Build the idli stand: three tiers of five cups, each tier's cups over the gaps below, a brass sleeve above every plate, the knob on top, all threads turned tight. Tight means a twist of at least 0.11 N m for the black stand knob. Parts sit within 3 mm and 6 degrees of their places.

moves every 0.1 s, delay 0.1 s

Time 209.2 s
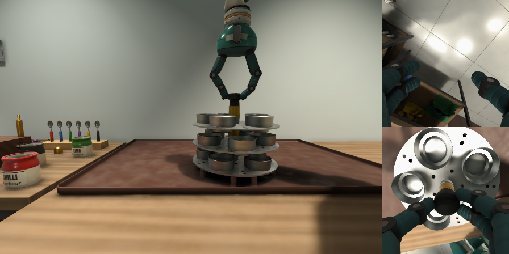C507 R530491354499600500596500474025t500479645i512520646m488521646e596432318 L378494223500600500416500446066t500542645i512459647m488460647e397441151 E454507

R500499499500520500500
R500499499499520500500
R500499500499520500500
R500499500500520500500
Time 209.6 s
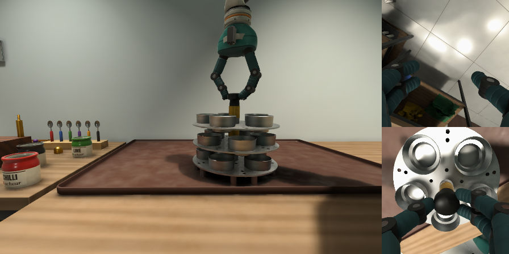C507 R530491354500600500584500446025t500478645i512520646m488521646e595431317 L378494223500600500416500446066t500542645i512459647m488460647e397441151 E454507

R500499499500520499500
R499499499500520499500
R499499500500520500500
R500499500500520501500
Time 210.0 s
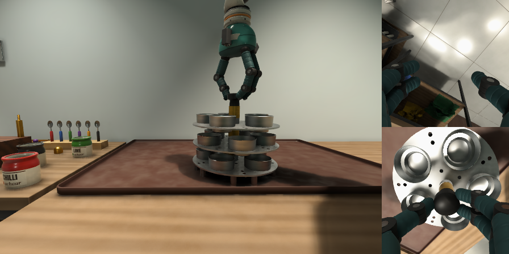C507 R530491354500600500564500423025t500479645i512520646m488521647e594429316 L378494223500600500416500446066t500542645i512459647m488460647e397441151 E454507

R500499499499520500500
R499499500499520500500
R499499500500520500500
R499499500500520500500
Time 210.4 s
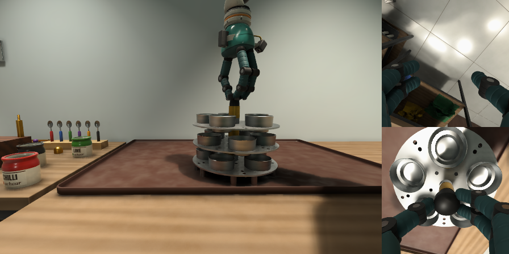C507 R530491354500600500538500408025t500479645i512520646m488521647e593426315 L378494223500600500416500446066t500542645i512459647m488460647e397441151 E454507

R500499500500516500500
R500499500500510500500
R499499500500507500500
R499499500500507500500
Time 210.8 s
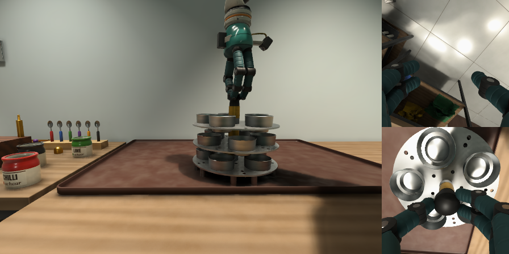C507 R531491354500600500516500401025t500479645i512520646m488522647e592424313 L378494223500600500416500446066t500542645i512459647m488460647e397441151 E454507

R500499500500507500500
R500500500500497500500
hold
hold
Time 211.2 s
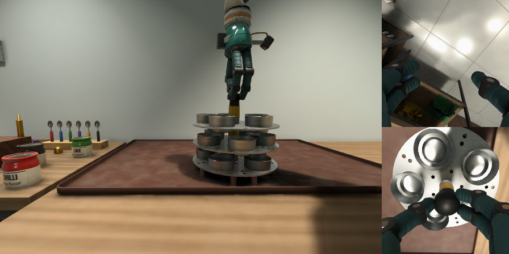C507 R531491354500600501512500401025t500479645i512520646m488521647e592424313 L378494223500600500416500446066t500542645i512459647m488460647e397441151 E454507

hold
hold
R500500500500505500500
R500500500500509500500
R500500500500510500500
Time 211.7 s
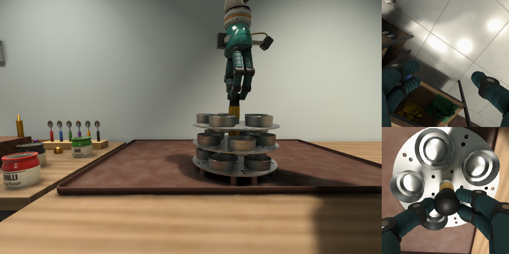C507 R531491354500600501510500401025t500479645i512520646m488522647e592423313 L378494223500600500416500446066t500542645i512459647m488460647e397441151 E454507

R500500500500510500500
hold
R499500500500502500500
hold
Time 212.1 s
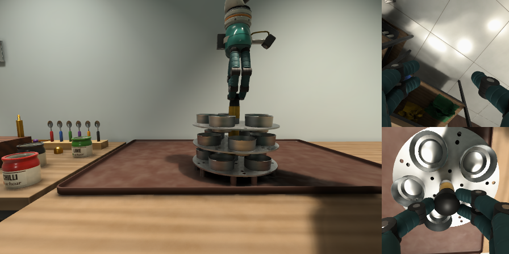C507 R531491354500600501498501400025t500479645i512520646m488522647e591422312 L378494223500600500416500446066t500542645i512459647m488460647e397441151 E454507

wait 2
Rt500507498i500494499m500494499
Rt500501500i500499500m500499500
R500499500t500498500i500502500m500501500
Rt500497500i500503500m500503500
Rt500497500i500504500m500504500
Rt500493500i500508500m500508500
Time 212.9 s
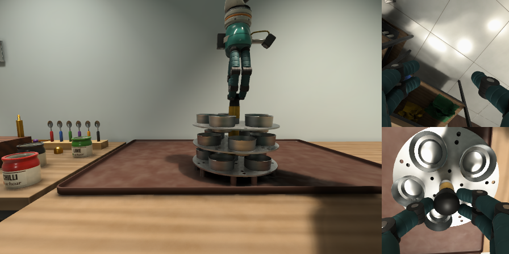C507 R531491354500600501498501400030t500476646i512522647m488523647e591422312 L378494223500600500416500446066t500542645i512459647m488460647e397441151 E454507

Rt500486500i500515500m500514500
Rt500487500i500513500
hold
hold
